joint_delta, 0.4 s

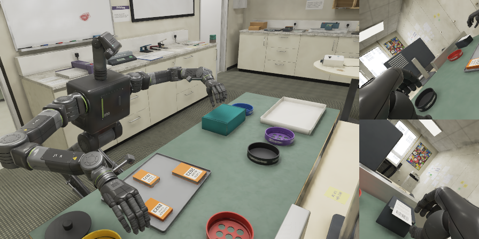R joints 98 67 -90 86 18 -36 76, 704 -469 140, 62 -16 -77, 74 -20 64, 26, tips 15 27 124, 21 67 125, 4 67 125, -13 68 122, -28 70 109. L joints 84 78 -62 105 115 -33 -27, 563 288 184, 44 -37 -82, -62 53 -57, 60, tips 15 -10 124, 21 -84 125, 4 -84 125, -13 -85 121, -28 -86 109. Torso joints 171. Base. Camera 1045 -788 654, -50 75 -43, 84 54 -3

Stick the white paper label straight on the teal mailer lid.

R429477540461357529609499t500501500i500499500m500501500r500499500l500500500 L500499500498502499497501t500500500i500500500m500500500r500500500l500500500 B500500500
